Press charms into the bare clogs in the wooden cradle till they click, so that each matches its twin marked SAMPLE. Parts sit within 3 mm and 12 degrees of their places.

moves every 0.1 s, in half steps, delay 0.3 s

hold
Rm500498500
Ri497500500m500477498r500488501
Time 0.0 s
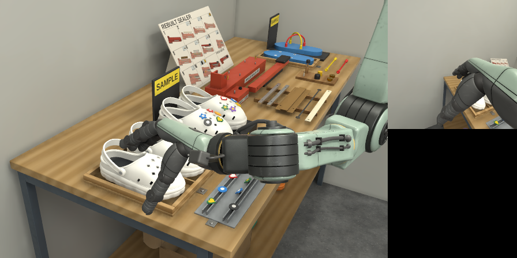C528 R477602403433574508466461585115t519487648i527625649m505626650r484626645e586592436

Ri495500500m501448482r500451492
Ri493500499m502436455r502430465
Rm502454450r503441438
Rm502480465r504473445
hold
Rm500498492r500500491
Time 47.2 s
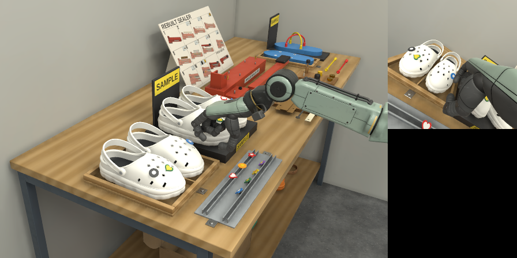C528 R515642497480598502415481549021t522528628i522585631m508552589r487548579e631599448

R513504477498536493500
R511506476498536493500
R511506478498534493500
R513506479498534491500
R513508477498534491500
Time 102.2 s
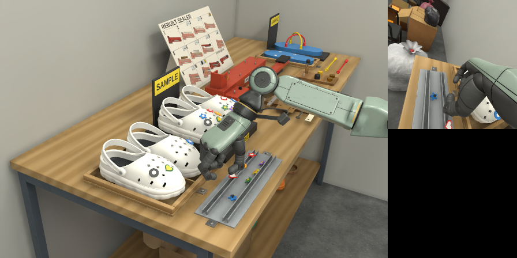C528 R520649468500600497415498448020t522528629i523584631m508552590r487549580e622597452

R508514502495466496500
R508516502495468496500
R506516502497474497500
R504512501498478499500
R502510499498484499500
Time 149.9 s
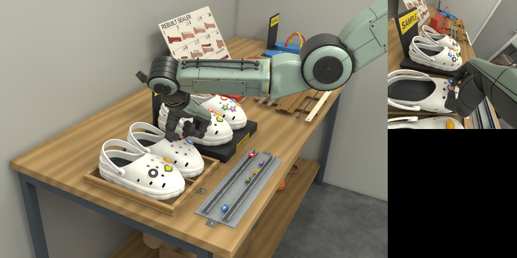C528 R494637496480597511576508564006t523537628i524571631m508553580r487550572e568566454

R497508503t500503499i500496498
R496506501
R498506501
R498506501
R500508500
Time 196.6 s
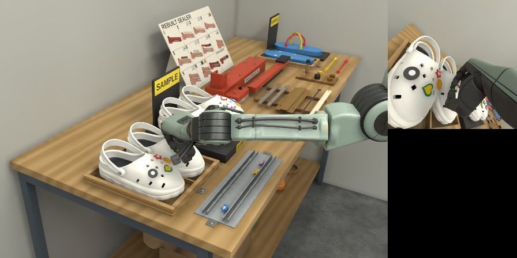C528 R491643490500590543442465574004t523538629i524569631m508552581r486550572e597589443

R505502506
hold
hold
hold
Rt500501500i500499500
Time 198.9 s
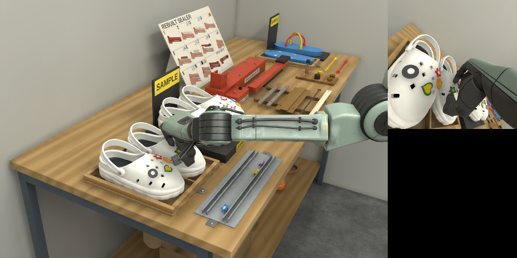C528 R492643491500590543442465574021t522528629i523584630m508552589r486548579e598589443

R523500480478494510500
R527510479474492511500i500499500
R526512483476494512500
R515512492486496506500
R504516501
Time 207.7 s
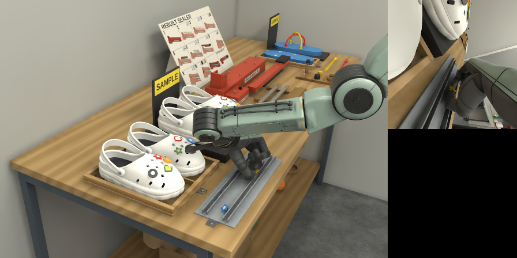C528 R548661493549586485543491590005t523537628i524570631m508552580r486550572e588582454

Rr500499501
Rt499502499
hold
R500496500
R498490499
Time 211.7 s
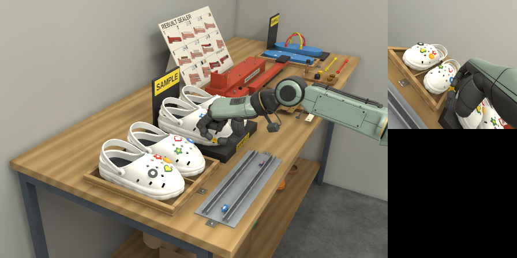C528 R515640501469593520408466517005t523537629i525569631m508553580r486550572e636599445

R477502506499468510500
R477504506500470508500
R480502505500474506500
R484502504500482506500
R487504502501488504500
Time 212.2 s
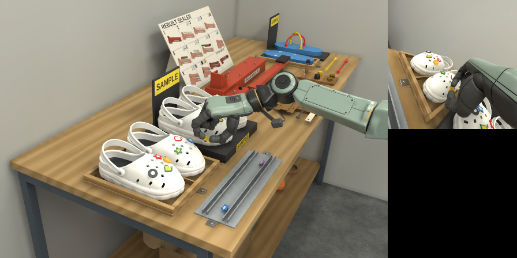C528 R509640502456589509411457488005t523537629i525569631m508553580r486550572e630598452

R491506502499492502500
hold
hold
hold
hold
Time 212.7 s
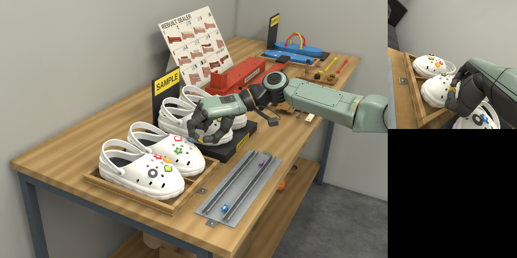C528 R505641503451587503415453475005t523537629i525569631m508553580r486550572e623596458

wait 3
R494506492498496499500
R487510486497492497500
R488510490497494497500
R493508496
R499506498
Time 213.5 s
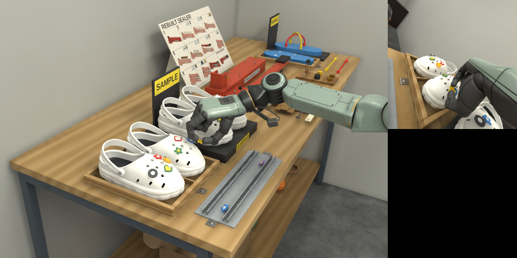C528 R504642501451587501415453474005t523537629i525569631m508553580r486550572e623596459

R498504499
R498504499
R498504499
R498504499
R498504499
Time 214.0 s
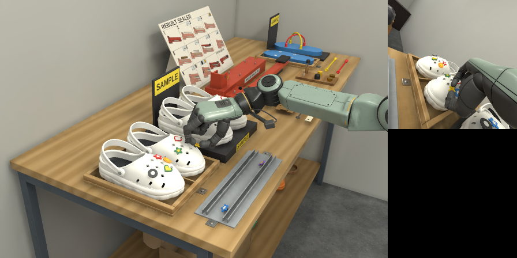C528 R503644501452588499415454473005t523537629i525569631m508553580r486550572e620595460

R499502496
R502500494t500504498
hold
hold
hold
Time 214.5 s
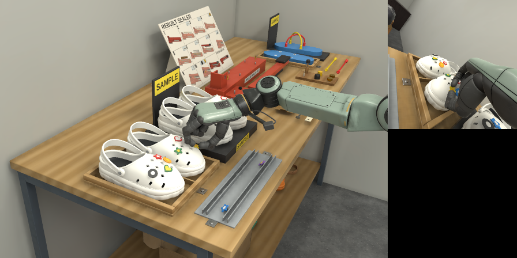C528 R502645500452588499415454473005t523537629i525568631m508553580r486550572e620595460

Rt500502499i500498499
Rt500500501i500499500
Rt500499500i500501500
Rt500499500
Rt500498500i500502500
Rt500498500i500502500
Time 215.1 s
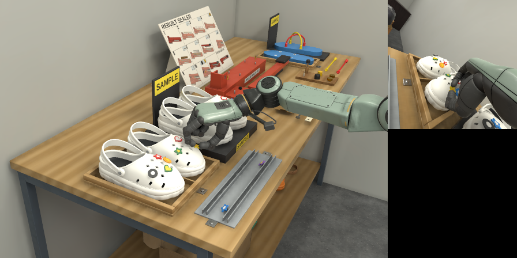C528 R502645500452588499415454473005t522537629i525569631m508553580r486550572e620595460

Rt500495500i499505500
Rt500493500i499510499m500499504r500499504
Rt500491500i498512499m500499506r500499506
Rt500495500m500500507r500499506
Rt500499500i499505500m500500505r500499504
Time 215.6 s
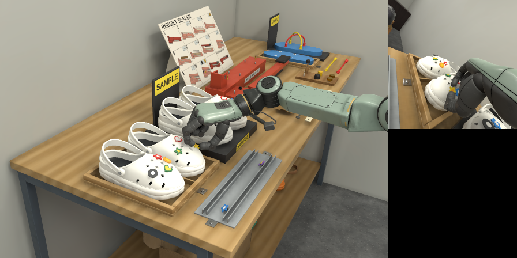C528 R502645500452588499415454473009t522534629i525572631m508553580r486550572e620595460

Rt500502500m500500503
hold
Rm500500501r500500501
hold
hold
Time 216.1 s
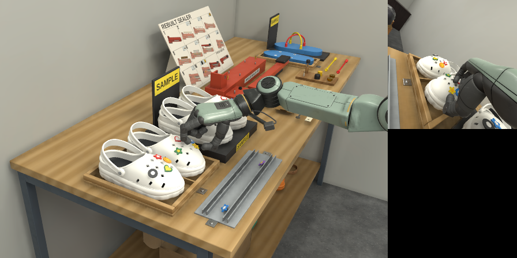C528 R502645500452588499415454473021t522528629i523584630m508552589r486548579e620595460

R504494499
R508490500
R519496506502500494500
R528504510501500488500
R528510512503502484500
R523514513503502484500
R512514508
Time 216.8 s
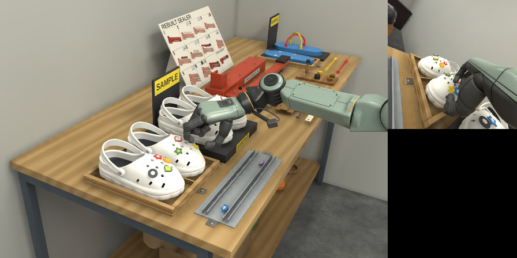C528 R506644500455589500414457473021t522528629i523584630m508552589r486548580e622596459

R499514502
R496518499503500497500
R496526499504500495500
R497536497502500492500
R497546497503500490500
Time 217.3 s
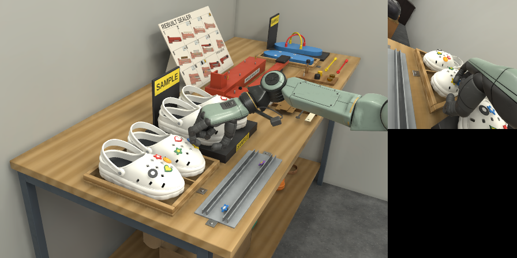C528 R510647503462593501411464473021t522528629i523584630m508552589r486548580e622596459

R497556497503500488500i499500504
R497562497502500486500i499500506
R497564497i499500508
Ri499501509
Ri498501510
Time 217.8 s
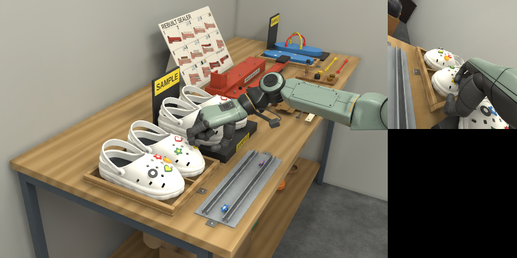C528 R509648503463593503410465472021t522528629i523584625m508552589r486548580e621595460

Ri498501511
R499560496i498501512
R501546496504502487500
R502532499503500490500
R502516499502500494500
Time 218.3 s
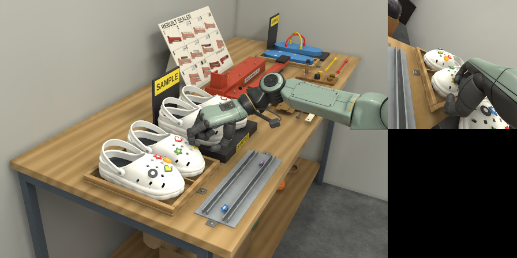C528 R509648503462593502411464472021t522528629i523584627m508552589r486548580e620595461

R502502499501500496500
R504490499501500496500i500500503
R506484500i500501501
R508484500501504496500i500500497
R509488498501508496500i500500495
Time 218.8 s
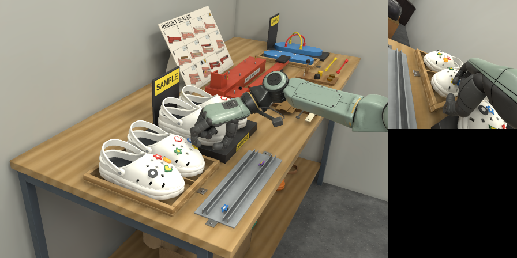C528 R511647502461592501411463472021t522528629i522584636m508552589r486548580e623596459

R511490499499514496500i500500495
R513488500500520494500i500500497
R517488499500526492500
R520488497500530492500
R520488497500534492500
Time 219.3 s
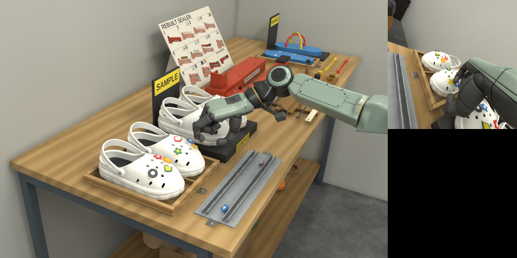C528 R513643503465594505408466480021t522528629i522584631m508552589r486548580e626597456

R519490499501536490500
R519496499499534489500
R518498501499534489500
R518498501499536489500
R519498499501536490500
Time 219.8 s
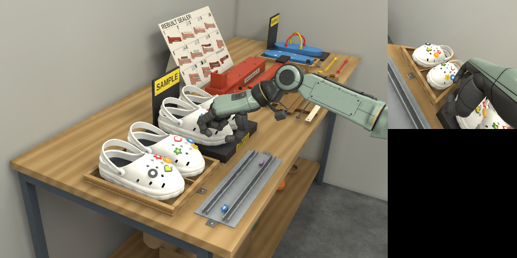C528 R519640503476596514404475510021t522528629i522584631m508552589r486548580e633599449

R519500499501534490500
R518502501499534489500
R518502501500536487500
R518502501500536487500
R518504501499536489500
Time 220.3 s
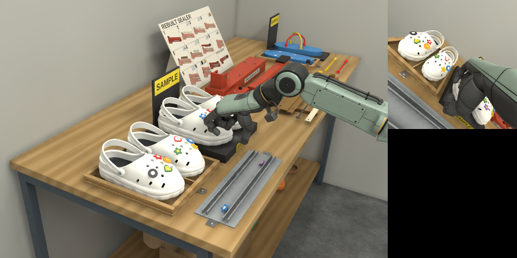C528 R525639503491598518410484542021t522528629i522584631m508552589r486548580e636599445

R518506501499534489500
R518506501501534488500
R518506501501536488500
R518508503500536487500
R518506503499534489500
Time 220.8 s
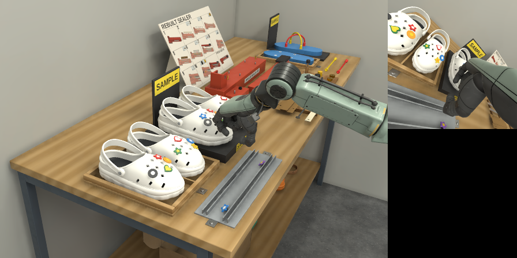C528 R531640503508598518429493570021t522528629i522584631m508552589r486548580e632599446

R518508503499534489500
R518510503500534487500
R518510503500534487500
R516510503499534489500
R516512503499536489500
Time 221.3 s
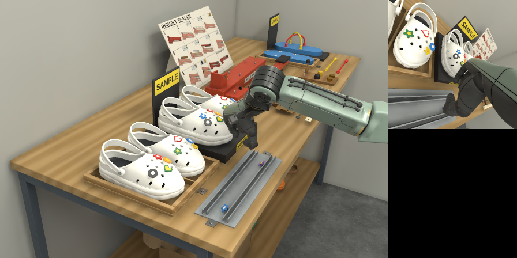C528 R537642504523597512456499590021t522528629i522584631m508552589r486548580e624598447

R516512503500536487500
R515512504499534489500
R515514504499534489500
R515516504499534489500
R515516504499534489500
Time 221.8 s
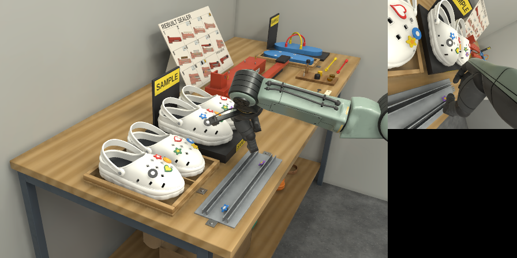C528 R543645504535594501489503599021t522528629i522584631m508552589r486548580e614595450

R518518503499534489500
R518520501499532489500
R518520501498526491500
R516518503500518494500
R512514501499512496500
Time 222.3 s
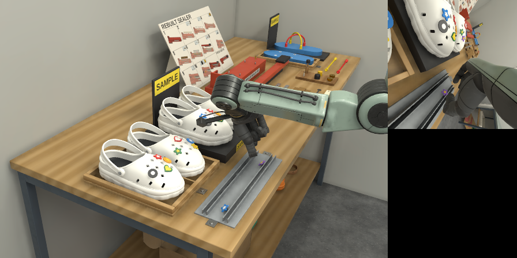C528 R548650504542590487523503597021t522528629i522584631m508552589r486548580e603590454

R511512499501508498500
R506506500500504500500
hold
R500500500500500500500
hold
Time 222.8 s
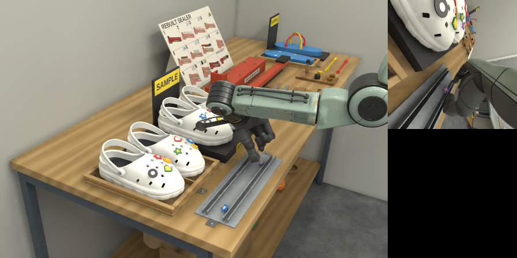C528 R552654504544588481537502593021t522528629i522584631m508552589r486548580e599588457

hold
R499516502502504492500
R500534506506510487500
R503532505505508489500
R509524498502504494500
R509516496
R509510496
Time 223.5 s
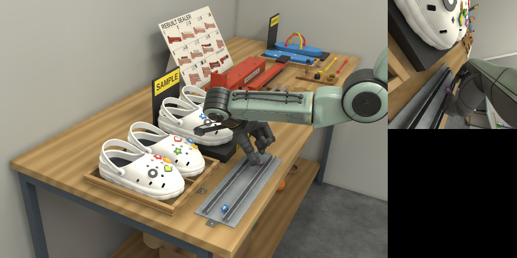C528 R552658505548586481540498591021t522528629i522584631m508552589r486548580e594585459

hold
hold
Rt500502500i501498500
Rt500505500i501495500
hold
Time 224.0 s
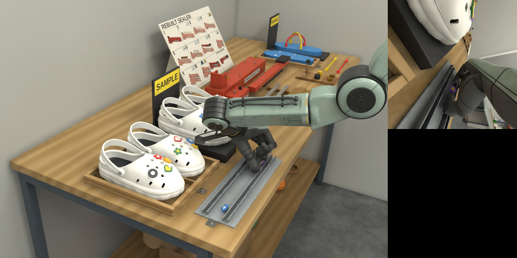C528 R554662505550585480542496591021t522528629i522584631m508552589r486548580e592584459

R502502501i500495500
Rt500503500i500495500
Ri500495500
Rt500503500i501495500
Rt500503500i501495500
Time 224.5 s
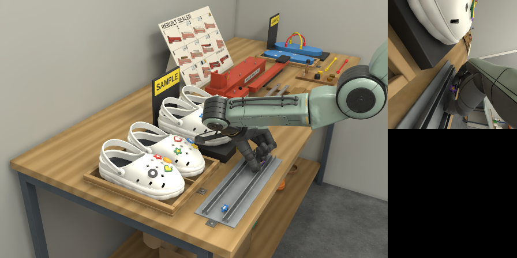C528 R554662504550585480542496591015t522532629i523579631m508552589r486548580e592584459

Rt500504500i501495500
Rt500504500i500495500
Rt500499500i499500500
Rt500501499i500498499m500500499r500500499
Rm500500496r500500496
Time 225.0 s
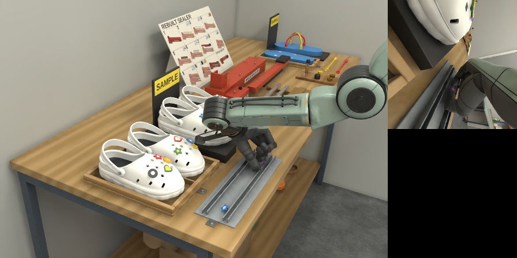C528 R554662505550585480542496591007t522536629i524572631m508552589r486548580e593584459

Rt501503499i501497499
Rm500500496r500500496
Rm500500496r500500497
Ri500497499m500500496r500501497
Rm500500497r500501497
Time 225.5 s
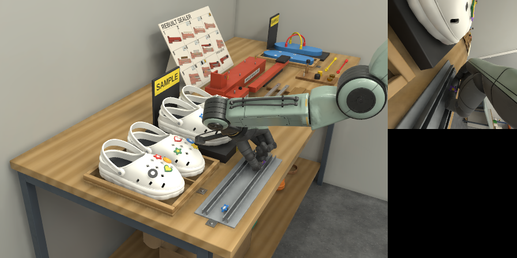C528 R554662505550585481542496591006t522537628i524571630m508552586r486548576e593584459

R500498500
R500494500
R500492500t500502499
R501490498
Ri500498500r500500501
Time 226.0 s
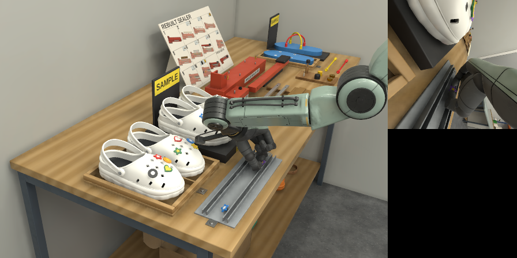C528 R554662505550585480542496591005t523537628i524570630m508552581r486549572e593585459

Rm500500501
hold
hold
R498494499
R494486498
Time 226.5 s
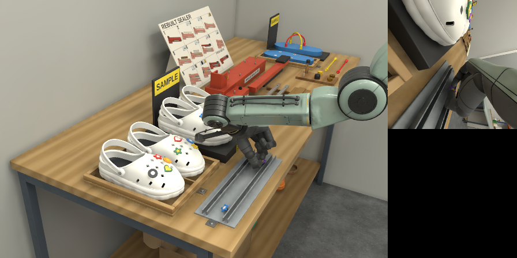C528 R554660505550585481542496591004t523538628i524570631m508552581r486549572e593585459

R487476494501500502500t499501500
R478470491505500506500
R468466487507500510500
R459462482510502515500
R450462477515502521500
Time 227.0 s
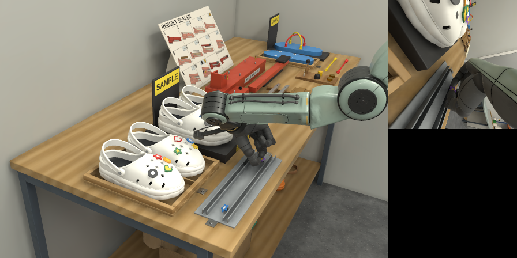C528 R552657504549585481542496591004t523538628i524570631m508552582r486550572e593585459

R445466475517504526500
R443472475519504528500
R441476474521502529500
R441480472520502531500
R441482472520504531500
